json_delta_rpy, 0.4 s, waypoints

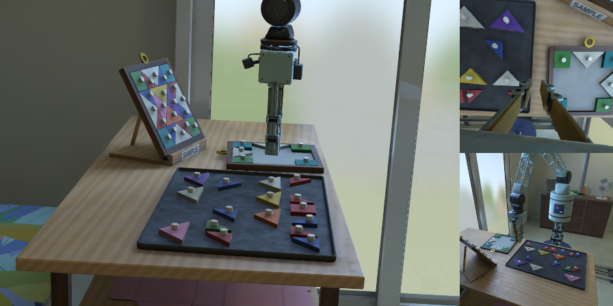R 829 -202 844, 0 -1 -100, -10 -100 1, 25. Camera 863 1669 1293, 4 -97 -25, -100 -5 4

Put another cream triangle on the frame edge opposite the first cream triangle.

{"arm": {"position": {"x": 0.9, "y": 99.1, "z": -11.2}, "rotation": {"roll": 0.7, "pitch": 0.2, "yaw": 0.1}}}
